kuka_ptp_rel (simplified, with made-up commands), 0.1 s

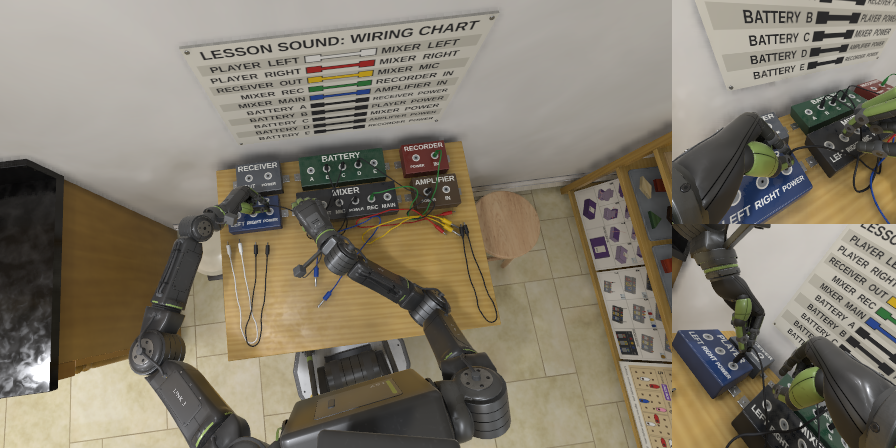R joints 28 7 -42 104 -7 -62 33, 555 25 959, 45 16 -88, 84 25 48, 6, tips 15 32 124, 15 62 125, 7 44 74, -10 40 66, -22 39 59. L joints 65 37 -74 66 107 -42 5, 607 121 927, -20 -58 -79, -95 31 1, 0, tips 15 -40 125, 16 -55 126, 6 -44 66, -10 -42 59, -21 -41 54. Torso joints 467. Base. Camera 283 -8 1965, 21 -5 -98, -26 -96 0

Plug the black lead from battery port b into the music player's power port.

R: GRIP(5.9)
L: PTP_REL {A1 0.16, A2 0.09, A3 0.02, A4 0.16, A5 -0.08, A6 -0.13, A7 0.23}
L: SET_middle({middle_x 0.0, middle_y 0.2, middle_z -1.1})
